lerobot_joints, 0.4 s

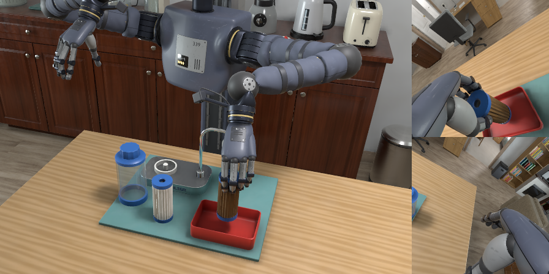R joints 109 36 -76 110 -103 97 -109, 509 -101 310, 0 0 -100, 100 0 0, 96, tips 15 -12 123, 21 106 124, 4 106 125, -13 107 122, -28 104 102. L joints 125 70 -124 106 68 -69 66, 555 410 166, 0 0 -100, -90 -44 0, 42, tips 15 -21 124, 22 -78 126, 4 -78 126, -12 -70 121, -27 -72 109. Torso joints 640. Camera 1267 780 760, -73 -45 -51, -54 84 3
{"right_j1.pos": 109.0, "right_j2.pos": 35.7, "right_j3.pos": -76.4, "right_j4.pos": 109.5, "right_j5.pos": -102.8, "right_j6.pos": 97.5, "right_j7.pos": -108.7, "right_grip.pos": 100, "right_thumb_x.pos": 14.9, "right_thumb_y.pos": -12.0, "right_thumb_z.pos": 123.1, "right_index_x.pos": 21.1, "right_index_y.pos": 105.6, "right_index_z.pos": 124.2, "right_middle_x.pos": 3.9, "right_middle_y.pos": 106.3, "right_middle_z.pos": 125.3, "right_ring_x.pos": -12.5, "right_ring_y.pos": 106.7, "right_ring_z.pos": 121.6, "right_little_x.pos": -28.1, "right_little_y.pos": 104.3, "right_little_z.pos": 102.2, "left_j1.pos": 125.0, "left_j2.pos": 69.6, "left_j3.pos": -123.7, "left_j4.pos": 106.1, "left_j5.pos": 67.5, "left_j6.pos": -68.6, "left_j7.pos": 66.1, "left_grip.pos": 44, "left_thumb_x.pos": 15.4, "left_thumb_y.pos": -21.2, "left_thumb_z.pos": 124.1, "left_index_x.pos": 21.5, "left_index_y.pos": -77.8, "left_index_z.pos": 125.6, "left_middle_x.pos": 4.2, "left_middle_y.pos": -78.4, "left_middle_z.pos": 125.6, "left_ring_x.pos": -12.2, "left_ring_y.pos": -70.1, "left_ring_z.pos": 121.4, "left_little_x.pos": -27.3, "left_little_y.pos": -71.5, "left_little_z.pos": 109.1, "t1.pos": 640.3}

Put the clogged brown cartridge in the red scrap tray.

{"right_j1.pos": 109.1, "right_j2.pos": 35.8, "right_j3.pos": -76.4, "right_j4.pos": 109.6, "right_j5.pos": -102.7, "right_j6.pos": 97.5, "right_j7.pos": -108.7, "right_grip.pos": 100, "right_thumb_x.pos": 14.9, "right_thumb_y.pos": -12.0, "right_thumb_z.pos": 123.1, "right_index_x.pos": 21.1, "right_index_y.pos": 105.6, "right_index_z.pos": 124.3, "right_middle_x.pos": 3.9, "right_middle_y.pos": 106.3, "right_middle_z.pos": 125.3, "right_ring_x.pos": -12.6, "right_ring_y.pos": 106.7, "right_ring_z.pos": 121.6, "right_little_x.pos": -28.2, "right_little_y.pos": 104.3, "right_little_z.pos": 102.2, "left_j1.pos": 118.1, "left_j2.pos": 70.4, "left_j3.pos": -122.5, "left_j4.pos": 106.9, "left_j5.pos": 62.3, "left_j6.pos": -65.3, "left_j7.pos": 69.6, "left_grip.pos": 29, "left_thumb_x.pos": 18.5, "left_thumb_y.pos": -58.2, "left_thumb_z.pos": 110.0, "left_index_x.pos": 20.2, "left_index_y.pos": -52.3, "left_index_z.pos": 118.6, "left_middle_x.pos": 4.6, "left_middle_y.pos": -61.8, "left_middle_z.pos": 120.7, "left_ring_x.pos": -12.3, "left_ring_y.pos": -70.0, "left_ring_z.pos": 121.4, "left_little_x.pos": -27.3, "left_little_y.pos": -71.4, "left_little_z.pos": 109.1, "t1.pos": 640.2}
